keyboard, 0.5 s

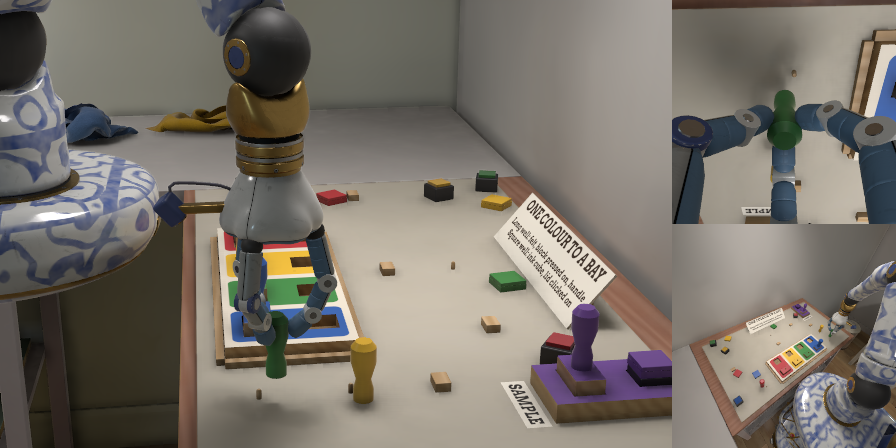R -58 408 888, 0 100 -1, 40 1 92, 19, tips 0 -17 146, 15 9 146, -16 9 146. Base. Camera 507, 0 33 94, 100 0 0

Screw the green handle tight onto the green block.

> a13 r77 w69 q26 x15 index -2 -1 -1
